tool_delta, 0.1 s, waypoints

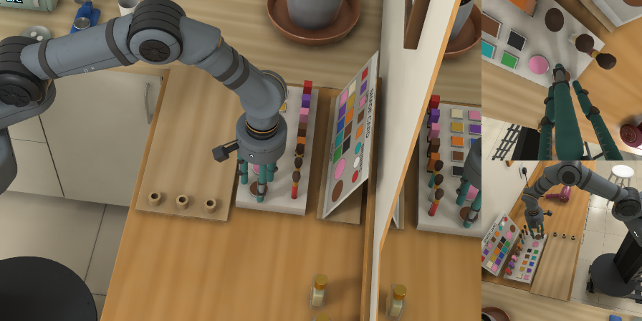R 53 1424 946, 0 100 1, 92 1 -39, 48. Base. Camera 1477, 1 82 58, 100 -1 0

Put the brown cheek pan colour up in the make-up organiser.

R497470463500499500544 B500500500
